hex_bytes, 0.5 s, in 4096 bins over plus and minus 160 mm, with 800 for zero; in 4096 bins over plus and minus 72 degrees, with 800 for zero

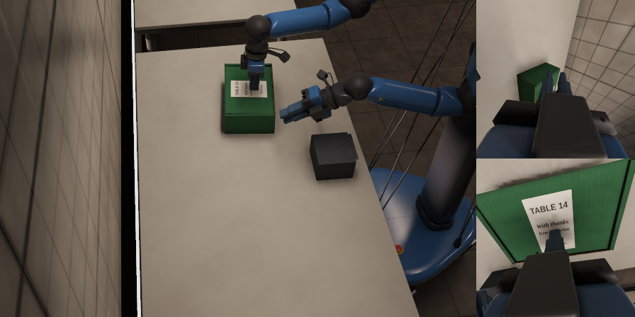R 47 1308 1448, -3 100 0, -1 0 100, 0. L 134 1253 1257, -87 50 0, -50 -87 -1, 13. Base. Camera 2299, 0 75 66, 100 0 0

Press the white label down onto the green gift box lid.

751802792800800800FFF800800800800800800DBB7FC7FF800
